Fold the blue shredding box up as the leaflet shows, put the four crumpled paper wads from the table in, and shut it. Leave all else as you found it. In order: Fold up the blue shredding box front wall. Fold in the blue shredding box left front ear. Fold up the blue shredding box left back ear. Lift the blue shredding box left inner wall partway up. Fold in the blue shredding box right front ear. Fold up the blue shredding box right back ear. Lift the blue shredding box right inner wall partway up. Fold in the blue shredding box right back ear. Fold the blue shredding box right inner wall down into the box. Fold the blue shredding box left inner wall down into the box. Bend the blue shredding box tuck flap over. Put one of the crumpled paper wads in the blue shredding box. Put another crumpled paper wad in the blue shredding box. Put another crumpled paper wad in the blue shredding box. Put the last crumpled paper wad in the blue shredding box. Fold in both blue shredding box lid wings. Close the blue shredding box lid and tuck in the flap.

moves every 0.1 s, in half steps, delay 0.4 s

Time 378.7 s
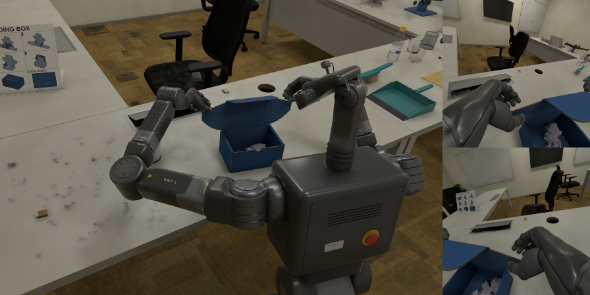C538 R574689571428567480472499596021t515529624i521564626m504565626r488565622l472567609e644712508 L499689548571567521528501404021t515471625i521436626m504435626r488435622l472432609e449680441

Rt500504500i500495500m500496500r500495500l500494500 Lt500495500i500506500m500506500r500505500l501506500
R501498497t500504500i500494500m500495500r500495500l500494500 L502498496500498500500t500495500i500506500m500506500r500505500l501506500
R504498491498510501500t500504500r500495500l500495500 L504498491500488500500t500495500i500505500m500505500r500505500l500505500
R506498482498524501500m500496500r500496500 L507498484500476500500t500498499i500502499m500501499r500506500l500505500
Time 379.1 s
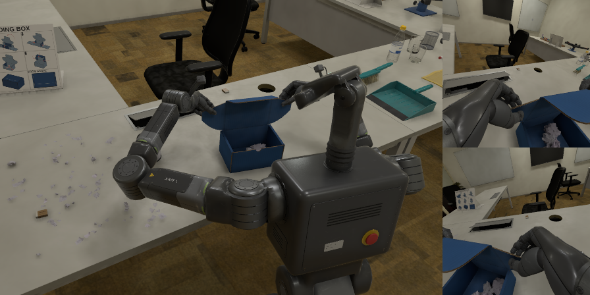C538 R570692570429567479472500596008t515534624i521557626m504558625r488559622l472560609e642714507 L502693550571567521528500404009t515466625i521442626m504441626r488441622l472440609e450682444

R506498475500534500500t500504498i500497498m500500499r500494500l500496500 L512498477498468501500t500494497i500503498m500501498l500505500e489488481
R502498473500536500500t501509497i499495498m500500499r500498499 L515500475500464500500t501489495i499505497m500502498r500502499e492490486
R499498472500538500500t502513496i499495498m500499499r500497499l501498499 L519500477500462500500t501485495i500503498m500502499r500503499l501501499
R497498472500540500500t502513496r500497499l502498499 L520498479500460500500i500502498l501501499
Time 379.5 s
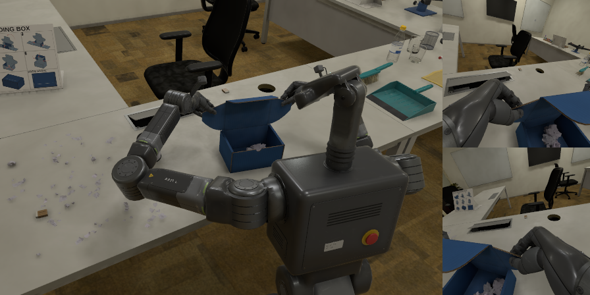C538 R571692570428567483477500597001t515537625i521552626m504553625r488553622l472553610e642714506 L502693549570567525534500406000t515462625i521447626m504447626r487447622l472446610e449682443

R491498470500540500500i500494498r501497499 L524498481500460500500t501487496i500502498r501502499
R487498468500538500500m500498499r501496498l501499500 L528498481499460498500i500502498r501503499l501500500
R481500465500536500500i500492497 L537500480502462499500i500503498
R475502459501536502500r500498499 L547502481502462499500
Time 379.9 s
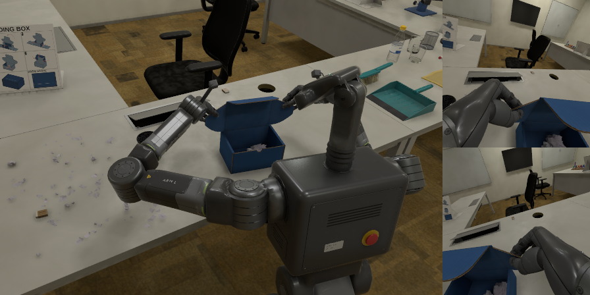C538 R571692565426567503504500600000t515538624i521551626m504553625r487552622l472552610e643720502 L504693545561567542557500418000t515463624i521450625m504448624r487449622l472449609e447680439

R469504456504536502500 L554504481503464501500
R467506457505536504500t500510497l500499500 L555506483505464501500
R464512456509532504500e462512488 L556512485510468501500i499506497r500501499e552518567
R466518455512526504500e477516481 L555520483515474502500
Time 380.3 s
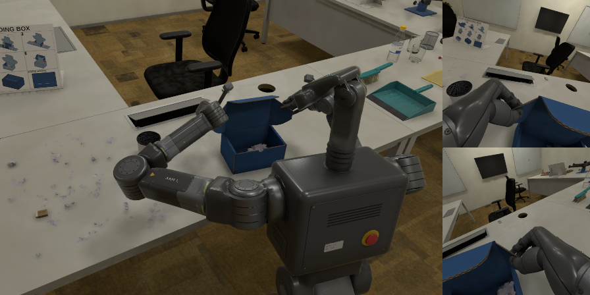C538 R569692560430567524532499595000t516539624i521554626m504552624r488549621l473551609e638723500 L508693541546567559578501438000t515462624i521448626m504448624r488450622l473449609e450682444

R476528456518512506500t496510496e504530467 L547528476519486505500
R483538457521500508500e529542455 L539538472520498506500
R492544460525494506500t494510496l500499500 L528546469521504508500
R500546465524494504500 L522548470523506507500t497487496i500511496
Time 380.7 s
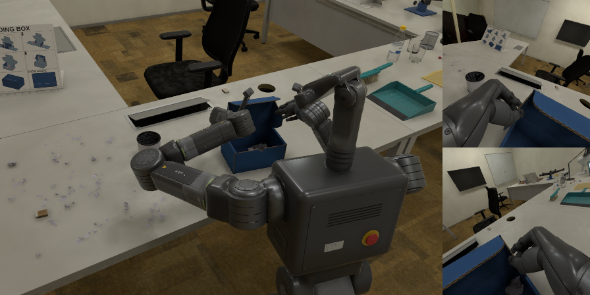C538 R564694552437562546556495583002t519537625i522558627m504551624r488549621l472550609e629726498 L517694538528562573592505460001t517463625i521446627m504449624r488452621l473449609e459686457

R501548471522494505500 L517548473520506506500
R500544477519494505500 L513546478516506507500e503552470
R499536482 L511538487509504504500e506550471
R497526488 L509528492501504502500e505536478
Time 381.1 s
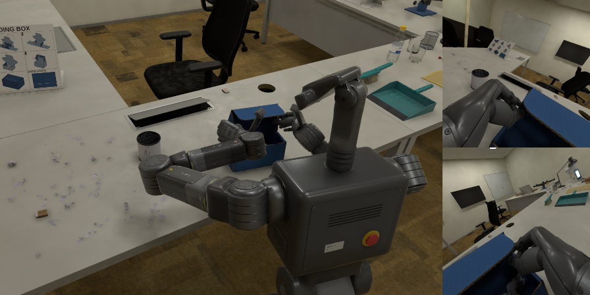C538 R564700545437550559561485578005t519537625i522562628m504551624r488549621l472549609e634733489 L521700532521550584593516468003t518464625i521443627m504449624r488453621l473449609e463692459

R494516494499494498500t496510497 L508518498
hold
hold
hold
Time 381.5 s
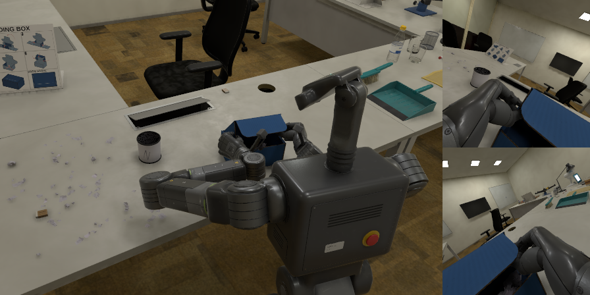C538 R566707541435541564561478576005t517536625i522561628m504551624r488549621l472549609e644739479 L522707528520540590593522470003t516465625i522444627m504449624r488453621l473449609e463702453

R498504501t498506498i499491498 L507504503t499493498i499505499
R504502502t500500499i500501500 Lt500499500i500499500e504512495
R510500505t500499500m500501500r500501500l500501500 Lt500501500m500499500r500499500l500499500
R516500507499496498500t500498500i500502500m500502500r500502500l500502500 L504502502t500502500i500499500m500498500r500498500l500498500e504516491
R516498507499492498500t500498500i500505500m500503500r500503500l500503500 L500498500498508501500t499502499i500497500m500497500r500497500l500497500
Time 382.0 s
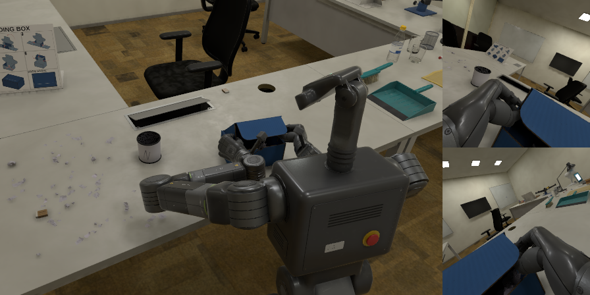C538 R566708541435540564561478576005t517536625i522561628m504551624r488549621l473549609e645739478 L522708527520540589593522469004t516465625i522444627m504449624r488453621l473449609e463704452

R515496502499486498500t500497500i500505500m500504500r500504500l500504500 L498498497498514501500t499502499i500493501m500496500r500496500l500496500
R516494492500478500500t499493500i500512498m500509501r500511500l499513501e563476504 L496496486498524501500t499506499i500491498m500491501r500489500l500488500
R520494483500470500500t499489499i499517496m500515501r500516500l499517500e584466500 L495494477498530501500t498512499i500483496m500486501r500485501l499484500
R529492478502464499500t499486499i499515497m500518501r500519501l498520500e605450495 L489492467500534500500t498518498i499483496m500482501r500481501l500483500
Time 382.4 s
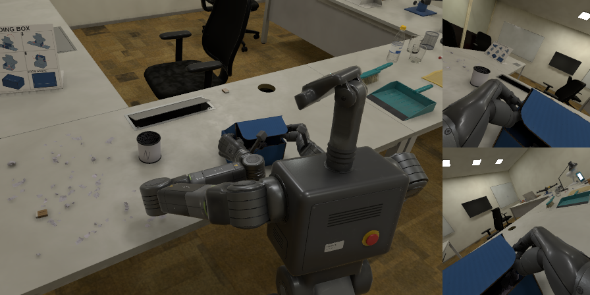C538 R568708542434541562559478577007t517534625i522560628m504552624r488550621l473550609e649738478 L523708528521541589592522468007t517467626i521443627m504448624r488451621l473448609e464706451

R541490482502462499500t499487500m500516501r500512501l500513500e624428488 L478488460500538500500t499514499i500485499m500485500r500481501l499484500
R563480497500462500500t499493500i500503500r500512500l501512499e642392484 L452480459500538500500t500506500i500494501m500490500r500488500l500488500
R579466515500462500500r500507500l501507499e648354482 L427466465500538500500t500500501m500495500r500493500
R578450532500466500500e623338491 L413450480499538503500
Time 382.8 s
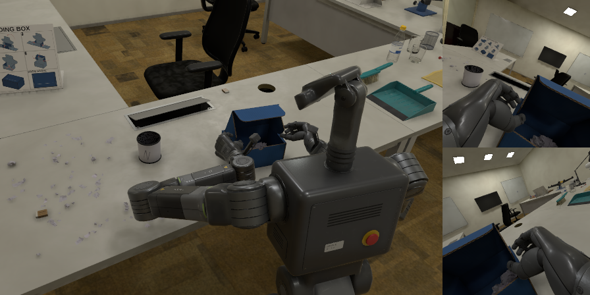C538 R572707540424542550544478587029t516525624i521573626m504565625r488564621l472565610e661733478 L522707524537542583585522451028t515476624i521431625m504436625r488438621l472434609e457703443

R564438540498472497500 L416438497500536504500
R535436538495480489500 L438448517501534509500t500499500
R508442528494488478500 L462470530500532516500
R487456517493492474500 L479486539501530518500
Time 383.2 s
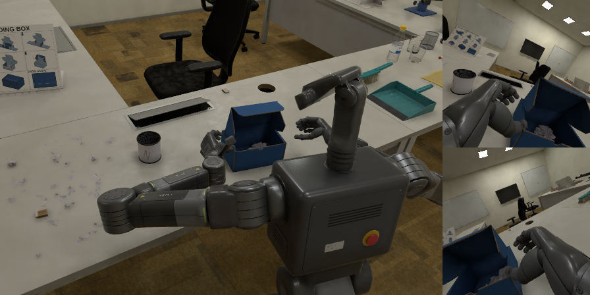C538 R585702539413542527519478596047t515516624i521578625m504577625r488578622l473579609e689712475 L512702517558542570568522430048t515486624i521422625m504423625r488423622l472420609e444687418

R477468509493494474500 L491490538501528518500
R476474503494494475500 L495494534501524518500
R480476503495496477500 L496494528502522515500
R484478500496498482500 L496494524501518513500
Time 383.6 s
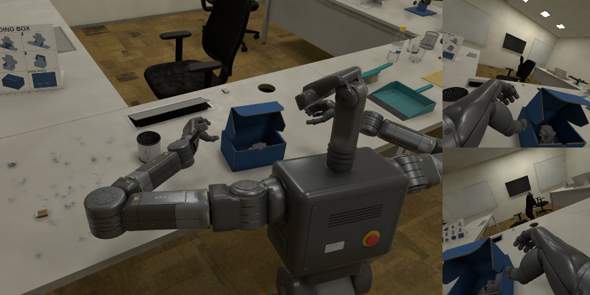C538 R591690546416552515505480598047t515516624i521578625m504577625r488578622l473580609e699687479 L501694520569547555548527416047t515484624i521422625m504422625r488422622l472419609e441674405

R484478500496498482500 L493492523502516515500e513412544
R479474504495496477500 L492494529501520518500
R473468505495496473500 L491496536501528521500
R469466507493496469500 L488496542503530524500e538426578
